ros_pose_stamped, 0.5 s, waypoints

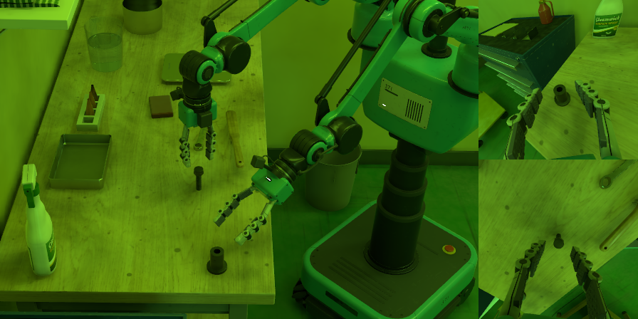R 786 -163 110, 0 0 -100, -97 26 0, 52. L 906 77 100, 86 -10 -50, -12 -99 0, 67. Camera 1819 966 1275, -57 -55 -61, -70 71 2
right_pose: {position: {x: 0.7859, y: -0.1630, z: 0.1105}, orientation: {x: 0.609, y: -0.794, z: 0.002, w: 0.001}}
right_gripper: {position: 0.0521}
left_pose: {position: {x: 0.9058, y: 0.0767, z: 0.1004}, orientation: {x: 0.866, y: -0.050, z: 0.497, w: 0.030}}
left_gripper: {position: 0.0667}

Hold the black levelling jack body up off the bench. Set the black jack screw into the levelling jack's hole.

right_pose: {position: {x: 0.7843, y: -0.1629, z: 0.1116}, orientation: {x: 0.608, y: -0.794, z: 0.000, w: -0.001}}
left_pose: {position: {x: 0.9072, y: 0.0770, z: 0.0980}, orientation: {x: 0.865, y: -0.050, z: 0.498, w: 0.028}}
